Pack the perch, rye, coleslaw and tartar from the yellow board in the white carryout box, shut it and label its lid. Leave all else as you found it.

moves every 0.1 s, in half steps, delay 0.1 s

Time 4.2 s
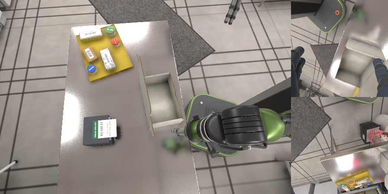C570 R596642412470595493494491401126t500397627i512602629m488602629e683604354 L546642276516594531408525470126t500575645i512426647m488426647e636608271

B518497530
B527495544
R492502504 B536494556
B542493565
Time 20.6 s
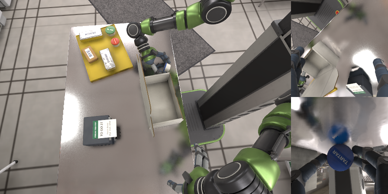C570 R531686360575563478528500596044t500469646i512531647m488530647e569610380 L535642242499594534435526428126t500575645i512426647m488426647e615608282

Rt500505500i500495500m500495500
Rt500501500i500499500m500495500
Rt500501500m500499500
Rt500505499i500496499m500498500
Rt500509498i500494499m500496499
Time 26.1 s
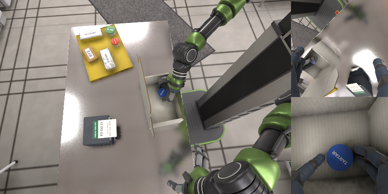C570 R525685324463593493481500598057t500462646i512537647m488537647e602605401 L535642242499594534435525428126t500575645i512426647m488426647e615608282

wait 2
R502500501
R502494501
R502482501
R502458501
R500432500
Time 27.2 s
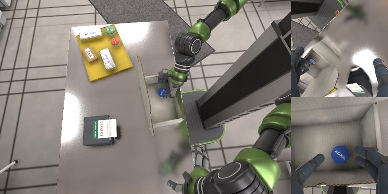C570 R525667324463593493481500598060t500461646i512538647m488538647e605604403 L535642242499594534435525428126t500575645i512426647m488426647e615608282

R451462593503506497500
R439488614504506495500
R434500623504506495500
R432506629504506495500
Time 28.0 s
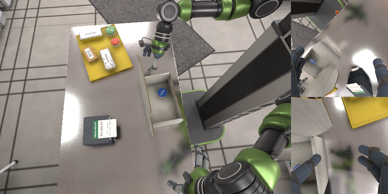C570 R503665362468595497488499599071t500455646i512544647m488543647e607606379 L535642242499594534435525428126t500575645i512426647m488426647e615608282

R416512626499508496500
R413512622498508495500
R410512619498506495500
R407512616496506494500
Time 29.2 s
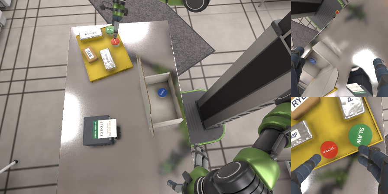C570 R461671414474596491497509600071t500455646i512544647m488543647e550605395 L535642242499594534435525428126t500575645i512426647m488426647e615608283

R453502562
R474500533
hold
R499498504
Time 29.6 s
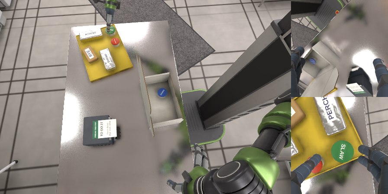C570 R455672421474596489499511599071t500455646i512544647m488543647e541600402 L535642242499594534435525428126t500575645i512426647m488426647e615608283

hold
hold
hold
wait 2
R503496497
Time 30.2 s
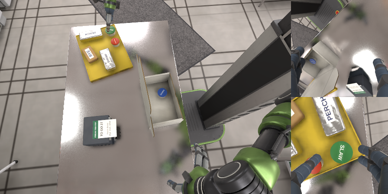C570 R455672422474596490499510599071t500455646i512544647m488543647e541600402 L535642242499594534435525428126t500575645i512426647m488426647e615608283

hold
hold
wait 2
R501508498
R501518498
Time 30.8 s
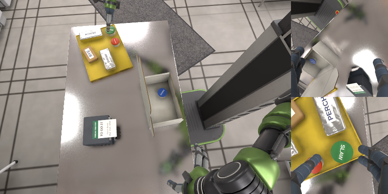C570 R455672421474596490499510599071t500455646i512544647m488543647e542600402 L535642242499594534435525428126t500575645i512426647m488426647e615608283

R501534498
R501546498
R501550498500500500500
R501548498t500504500i500496500m500496500
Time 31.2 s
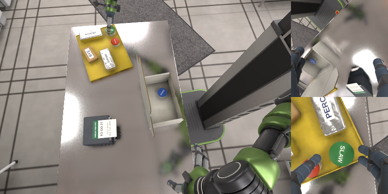C570 R455678421474596490499510599071t500455646i512544647m488543647e539599403 L535642242499594534435525428126t500575645i512426647m488426647e615608283

R503538499t500505500i500495500m500495500
R503528499
Rt500505500i500495500m500495500
Rt500505500i500495500m500495500
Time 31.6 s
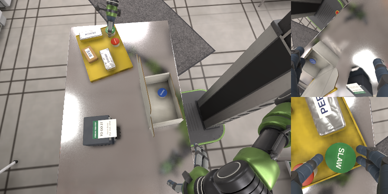C570 R455684421474596490499511599061t500460646i512539647m488539647e537597404 L535642242499594534435525428126t500575645i512426647m488426647e615608283

Rt500505500i500495500m500495500
Rt500505500i500495500m500495500
Rt500505500i500495500m500495500
Rt500501500i500495500m500499500
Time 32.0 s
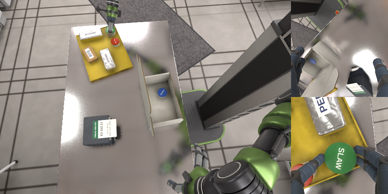C570 R455684421474596490499510599051t500465646i512533647m488534647e537597404 L535642242499594534435525428126t500575645i512426647m488426647e615608283

Rt500501500i500499500m500499500
Rt500505499i500497499m500496499
Rt500509498i500495499m500494499
Rt500511498i500493499m500493499
R501496498t500509498m500493499
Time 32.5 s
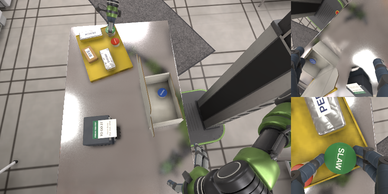C570 R455684421474596490499510599049t500467645i512533647m488533647e537597404 L535642242499594534435525428126t500575645i512426647m488426647e615608283

R501484498i500492499m500492499
R501468498
R503444499
R509426493
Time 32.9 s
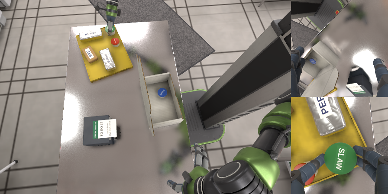C570 R454681421474596490499510599048t500468645i512532647m488533647e538598403 L535642242499594534435525428126t500575645i512426647m488426647e615608283

R528428469503500499500
R551442439503498499500
R572460413504496499500
R585470396504496499500
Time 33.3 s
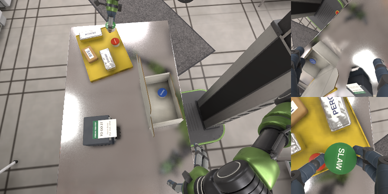C570 R460671414475596491499509600048t500468645i512532647m488533647e549604396 L535642242499594534435525428126t500575645i512426647m488426647e615608283

R593476390507496498500
R594478387
R596480387505496498500
R598480388504496499500
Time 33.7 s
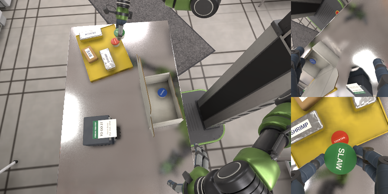C570 R475668397476597494497505600048t500468645i512532647m488533647e567610384 L535642242499594534435525428126t500575645i512426647m488426647e615608283

R599480390504496499500
R599480390504496499500
R597480390503496499500
R595480389503496499500
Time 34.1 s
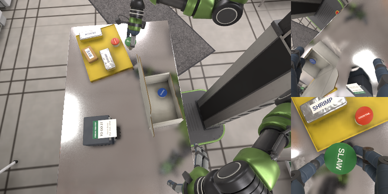C570 R490665380476597496495502600048t500468645i512532647m488533647e586610377 L535642242499594534435525428126t500575645i512426647m488426647e615608283

R594480387500494500500
R590482385
R587484382497494501500
R582486378496494501500
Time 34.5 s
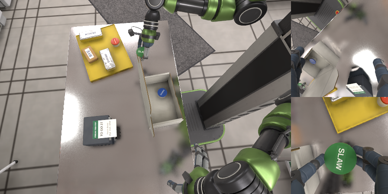C570 R504662362476597497492502600048t500467645i512532647m488533647e602608378 L535642242499594534435526428126t500575645i512426647m488426647e615608282

R575488376494492500500
R570490372494492500500
R562492369492492499500
R559494366492492499500
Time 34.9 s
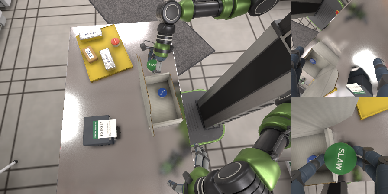C570 R515660342477597494489504599048t500467645i512532647m488533647e609605388 L535642242499594534435525428126t500575645i512426647m488426647e615608282

R553496364491492501500
R552498361491492501500
R550502361491492501500
R548506362491494501500
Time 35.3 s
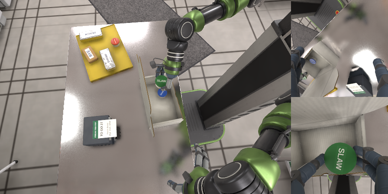C570 R524660321477597489485507599048t500468645i512532647m488533647e602606397 L535642242499594534435525428126t500575645i512426647m488426647e615608282

R541508381493494502500
R533508405
R521506440496496501500
hold
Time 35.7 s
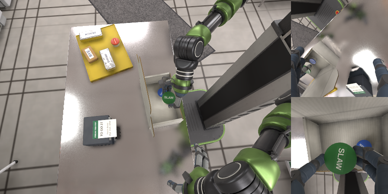C570 R529661304476596486482510598048t500468645i512532647m488533647e593608397 L535642242499594534435526428126t500575645i512426647m488426647e615608282

R506500487
hold
hold
hold
hold
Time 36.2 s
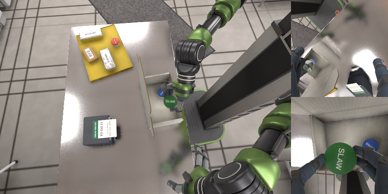C570 R530662303476596485481511598048t500468645i512532647m488533647e593608397 L535642242499594534435525428126t500575645i512426647m488426647e615608282

hold
R499500502
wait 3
R501518503
R501540503
R501572503
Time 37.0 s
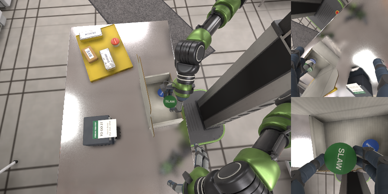C570 R530664303476596485481511598048t500468645i512532647m488533647e593608397 L535642242499594534435525428126t500575645i512426647m488426647e615608282

R501592503
R501596503
R501588504
R501570503
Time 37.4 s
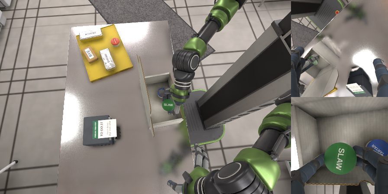C570 R529679304476596485481510598048t500468645i512532647m488533647e592608395 L535642242499594534435525428126t500575645i512426647m488426647e615608282

R501554503t500506500i500494499m500494499
R501534503t500502500i500498500m500498500
Rt500499500i500501500m500501500
Rt500498500i500502500m500502500
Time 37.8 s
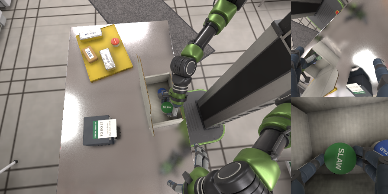C570 R530685304476596485481511598051t500466645i512533647m488534647e591609394 L535642242499594534435525428126t500575645i512426647m488426647e615608282

Rt500497500i500503500m500503500
Rt500496500i500504500m500504500
Rt500492500i500508500m500508500
Rm500506500
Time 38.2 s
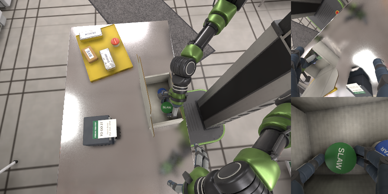C570 R529685304476596485481511598059t500462645i512537647m488538647e591609394 L535642242499594534435525428126t500575645i512426647m488426647e615608282

hold
hold
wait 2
R502488501
R502472501
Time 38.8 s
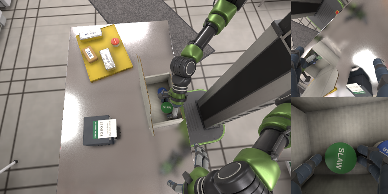C570 R529685304476596485481511598068t500457645i512542647m488542647e591609394 L535642242499594534435525428126t500575645i512426647m488426647e615608282

R500444500
R502420501
R501396504
R500386513502502501500t500496500i500504500m500504500
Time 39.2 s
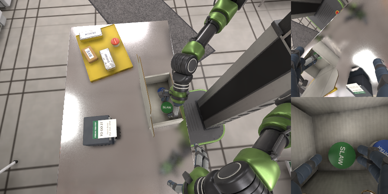C570 R529677304476596485481511598068t500457645i512542647m488542647e592608396 L535642242499594534435526428126t500575645i512426647m488426647e615608282

R493402544504510501500t500487500i500512500m500513500
R485430580506518502500t500479500i500520500m500521500
R482460612508526503500t500475500i500525500m500524500
R478478630509530503500t500476498i500524497m500524497
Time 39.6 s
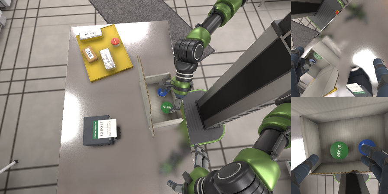C570 R527662313475596489488508599105t500438646i512560648m488560648e598606400 L535642242499594535435526428126t500575645i512426647m488426647e615608282

R480490639509532503500t500479495i500523494m500522494
R478496643511534506500t500486494m500515494
R476502644513534506500t500492496m500509496
R474506643514536507500i500503498
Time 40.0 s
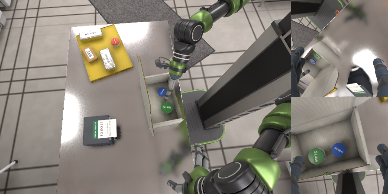C570 R523660335472596498506504600126t500417641i512582642m488581642e612602401 L535642242499594534435525428126t500575645i512426647m488426647e615608282

R468510641514538507500
R462516639514540507500
R451520635516540508500
R442524630517542506500
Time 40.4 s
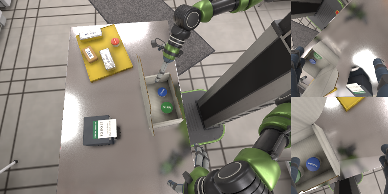C570 R518662357469595511526497597126t500416640i512583641m488583641e622600391 L535642242499594534435525428126t500575645i512426647m488426647e615608282

R428526623515542505500
R416526615513544505500
R400522605511544506500
R387520594509542505500
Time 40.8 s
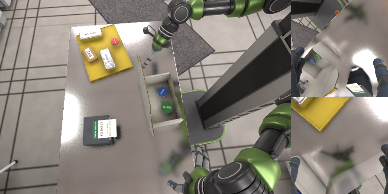C570 R507666374471593523545492589126t500416640i512583641m488583641e615603380 L535642242499594534435525428126t500575645i512426647m488426647e615608282

R378516583506542506500
R373512575504540506500
R367510566502540507500
R365506561500538506500
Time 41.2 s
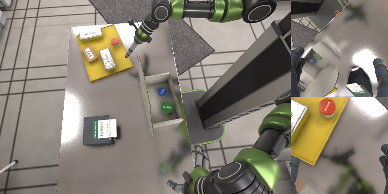C570 R489669387475591532564491577126t500416640i512583641m488583641e597609378 L535642242499594534435525428126t500575645i512426647m488426647e615608283

R363506559498538506500
R364504557498536506500
R366504557497536508500
R366504557499536508500
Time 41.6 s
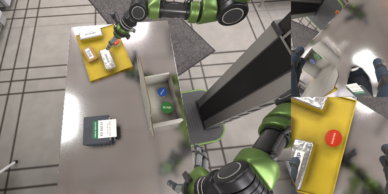C570 R467670396479591536578494562126t500416640i512583641m488583641e576611380 L535642242499594534435525428126t500575645i512426647m488426647e615608283

R367504560499538508500
R367504562500538506500
R368504562498538506500
R372504559498536506500
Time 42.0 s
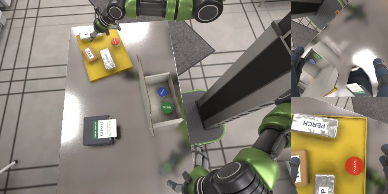C570 R446671405484591539589497545126t500416640i512583641m488583641e553607382 L535642242499594534435525428126t500575645i512426647m488426647e615608283

R389502551498530506500
R412500540498524506500
R447498524
hold
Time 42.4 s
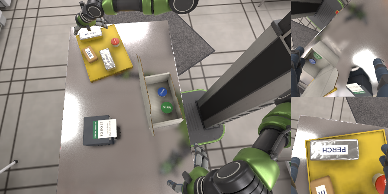C570 R429672413488591540596499529126t500416640i512583641m488583641e534599385 L534642242499594534435525428126t500575645i512426647m488426647e616608283

R492496504
hold
hold
hold
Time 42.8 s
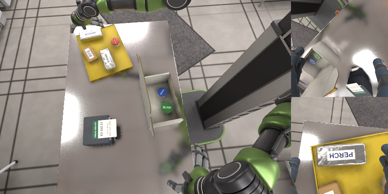C570 R426672414488591540596500528126t500416640i512583641m488583641e533598385 L535642242499594534435525428126t500575645i512426647m488426647e616608283

R500508500
R500520500500502500500
R502534501
R500546500
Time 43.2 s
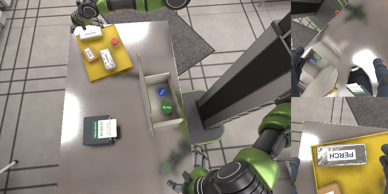C570 R426674414489591540596500527126t500416640i512583641m488583641e531597385 L535642242499594534435525428126t500575645i512426647m488426647e615608283

R502550501
R502548501t500504503i500496503m500496503
R502538501t500505503i500495503
R503528499t500505503i500495503m500495503
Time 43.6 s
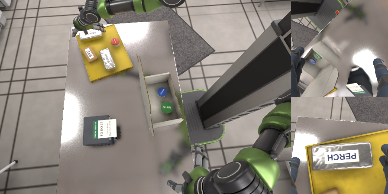C570 R426681414489591540596500527126t500417641i512582642m488582642e527595386 L535642242499594534435525428126t500575645i512426647m488426647e616608283

R503516499t500506503i500494503m500493503
Rt500505503i500495503m500493503
Rt500505502i500495502m500499500
Rt500505501i500495501
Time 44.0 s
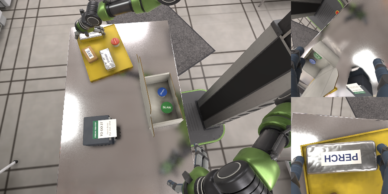C570 R426684414489591540596500527126t500424645i512576646m488576645e525594386 L535642242499594534435525428126t500575645i512426647m488426647e616608283

Rt500501501i500499501m500501500
Rt500504502i500497502m500497502
Rt500508503i500493503m500493503
Rt500511503i500490503m500491503
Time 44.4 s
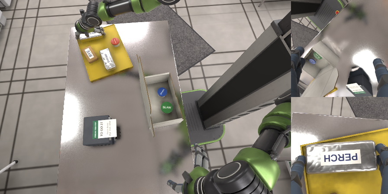C570 R426684414489591540596500527126t500428646i512573647m488574646e525594386 L535642242499594534435525428126t500575645i512426647m488426647e616608283

hold
Rt500510503i500490503m500493503
hold
R502498501
R502490501
R502476501
R502454501
R504432499
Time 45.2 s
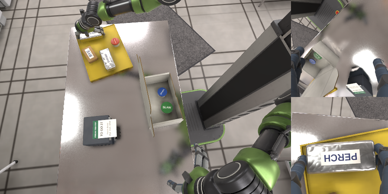C570 R426683414489591540596500527126t500428646i512572647m488574646e527595386 L535642242499594534435526428126t500575645i512426647m488426647e616608283

R525424490502494501500
R558436473503484499500
R593456458505474498500
R616472445505466498500
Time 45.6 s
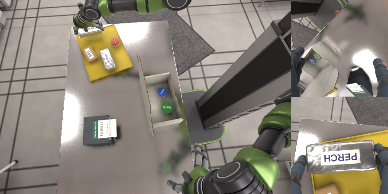C570 R430673412487591540595499531126t500428646i512572647m488574647e540602384 L535642242499594534435525428126t500575645i512426647m488426647e616608283

R631480439505462498500
R636484437505460498500
R638486438506460496500
R637488439506460496500
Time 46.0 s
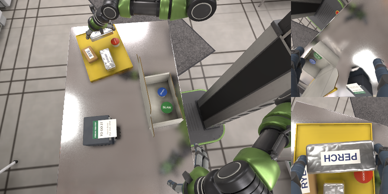C570 R450670403480590540587497549126t500428646i512572647m488574647e565610381 L535642242499594534435525428126t500575645i512426647m488426647e615608283

R639488442506462496500
R640490443506462496500
R640490443504460495500
R640490443504460495500
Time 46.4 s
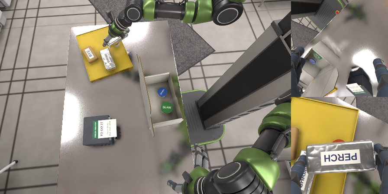C570 R474669393473589538573493568126t500428646i512572647m488574647e588610379 L535642242499594534435526428126t500575645i512426647m488426647e615608283

R637490439503458497500m500495501
R635488434503458497500
R629484426501456496500
R620478417499454496500
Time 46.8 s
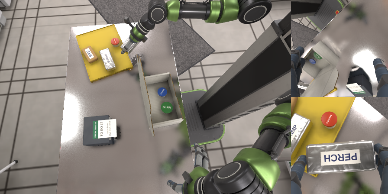C570 R495667383467589532555490583126t500428646i512572647m488573646e609606379 L535642242499594534435526428126t500575645i512426647m488426647e615608282

R605472403497454497500
R590468392494452498500
R573470379492452497500
R555472371491452497500
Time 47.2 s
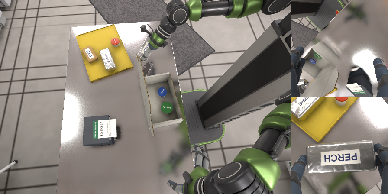C570 R509663369462589523535491593126t500428646i512572647m488573646e622600388 L535642242499594534435525428126t500575645i512426647m488426647e615608282

R539478363491456497500
R524484358488458498500
R514492355490460499500
R507498352490462499500
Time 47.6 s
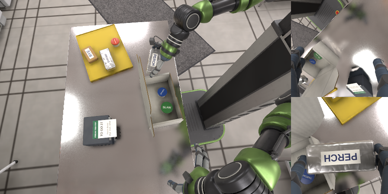C570 R516660345458591508509495599126t500428646i512572647m488573646e616601399 L535642242499594534435525428126t500575645i512426647m488426647e615608282

R504504349492464499500
R502508348492466499500
R501510361494468500500
R503510382496474501500
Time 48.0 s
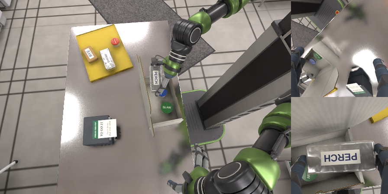C570 R516661325458591498492499600126t500428646i512572647m488573646e601606400 L535642242499594534435525428126t500575645i512426647m488426647e615608282

R503506417498482499500
R504504451498490499500
R503500478
hold
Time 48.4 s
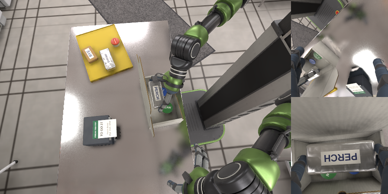C570 R517662311459591493482500598126t500428646i512572647m488573646e595608397 L535642242499594534435526428126t500575645i512426647m488426647e615608282

hold
hold
R496516501
R492538499
